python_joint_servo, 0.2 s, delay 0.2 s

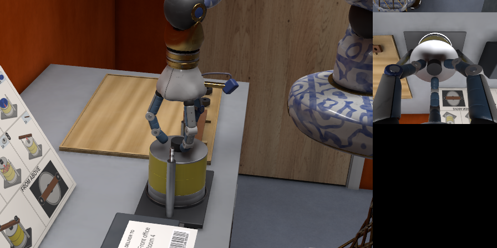R joints -42 43 6 78 -5 59 -11, 446 397 932, 0 1 -100, 50 87 1, 41, tips 0 -28 146, 25 14 146, -25 14 146. Torso joints 535. Base. Camera 309 1409 1459, 11 -89 -44, -99 -14 5
arm.servo_j([-0.731, 0.748, 0.108, 1.361, -0.083, 1.030, -0.198])
arm.gripper.move(0.041)
arm.move_thumb(0.000, -0.028, 0.146)
arm.move_index(0.025, 0.014, 0.146)
arm.move_middle(-0.025, 0.014, 0.146)
torso.move(0.535)
base.move(0.000, 0.000, 0.000)

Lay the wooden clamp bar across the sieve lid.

arm.servo_j([-0.691, 0.614, 0.091, 1.437, -0.056, 1.089, -0.149])
arm.gripper.move(0.053)
arm.move_thumb(0.000, -0.035, 0.146)
arm.move_index(0.031, 0.017, 0.146)
arm.move_middle(-0.030, 0.018, 0.146)
base.move(0.000, 0.000, 0.001)
